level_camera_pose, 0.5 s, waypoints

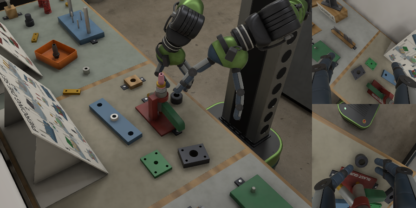R 63 755 888, 20 98 -7, 91 -21 -36, 49, tips 0 -33 145, 12 32 147, -12 33 147. L 119 571 615, -38 77 -52, -91 -19 38, 126, tips 0 75 145, 12 -74 147, -12 -74 147. Base. Camera 823, 0 69 73, 100 0 0
R516689472520598493591479464049t500500500i500500500m500500500 L530643404462577448409481538126t500500500i500500500m500500500 B500500500

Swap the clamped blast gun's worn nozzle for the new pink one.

R515700472520598493591479464046t500502500i500498500m500498500
